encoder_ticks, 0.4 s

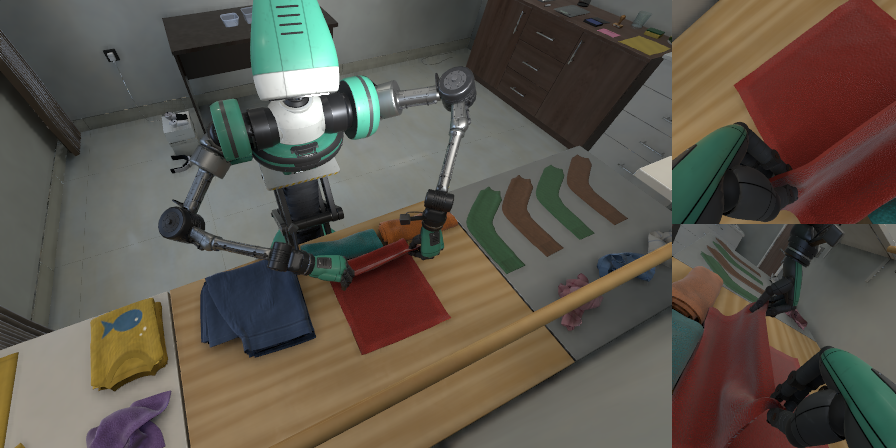R joints 56 45 -55 107 87 -47 -29, 491 -11 902, 11 33 -94, 30 89 35, 0, tips 19 39 124, 23 57 127, 5 53 126, -12 47 121, -28 49 110. L joints -42 132 33 106 107 -51 45, 475 231 892, -45 -9 -89, -89 -1 46, 0, tips 14 -40 125, 21 -51 126, 3 -48 126, -12 -47 122, -28 -49 109. Torso joints 229. Base. Camera 894 -192 1738, -57 22 -80, 35 94 1
2683,2559,1417,3269,3040,1517,1723,0,19,39,124,23,57,127,5,53,126,-12,47,121,-28,49,110,1572,3547,2428,3253,3261,1467,2558,0,14,-40,125,21,-51,126,3,-48,126,-12,-47,122,-28,-49,109,229,0,0,2048

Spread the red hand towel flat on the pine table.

2734,2590,1431,3367,2976,1462,1893,0,20,73,106,19,31,116,5,42,120,-12,47,121,-28,49,110,1666,3500,2414,3327,3248,1425,2584,0,20,-76,106,19,-30,116,5,-37,120,-12,-47,122,-28,-49,109,229,0,0,2048
